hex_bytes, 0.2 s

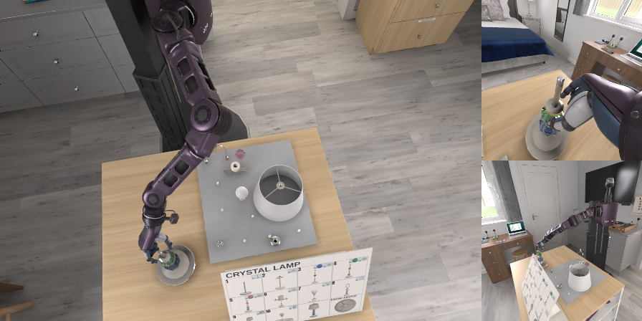R -264 1065 192, 34 87 -35, -72 0 -70, 28, tips 12 11 104, 12 67 105, 5 36 60, -8 34 52, -19 33 46. Base. Camera 1248, -3 91 42, 100 3 0

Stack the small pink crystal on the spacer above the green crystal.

7477E16BE800800800A5D8008008008008008008008008008017FF81180C7F1811800800800
